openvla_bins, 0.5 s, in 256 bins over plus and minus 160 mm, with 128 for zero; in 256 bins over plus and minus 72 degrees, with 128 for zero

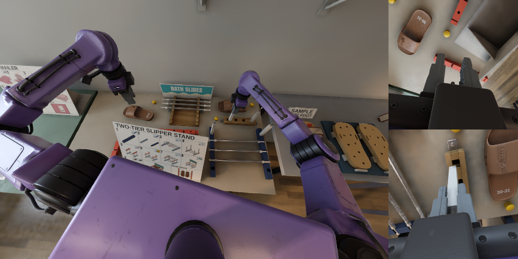R 228 -109 727, 0 44 90, 8 -89 44, 15. L -266 -131 545, 0 46 89, 22 87 -44, 26. Base. Head 17 63. Camera 749, 0 -45 -89

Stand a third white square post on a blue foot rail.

177 194 84 128 128 127 1 128 128 128 128 128 128 70 128 128 128 128 128
